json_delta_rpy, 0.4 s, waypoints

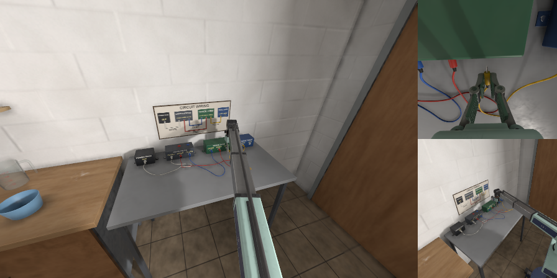R 905 -289 890, 3 0 -100, 0 -100 0, 10. Base. Camera 42 144 1519, 84 -25 -49, -29 -96 0

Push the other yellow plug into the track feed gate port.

{"arm": {"position": {"x": 12.7, "y": -2.8, "z": -8.0}, "rotation": {"roll": -0.1, "pitch": -0.2, "yaw": 0.0}, "grip": 0.00}}
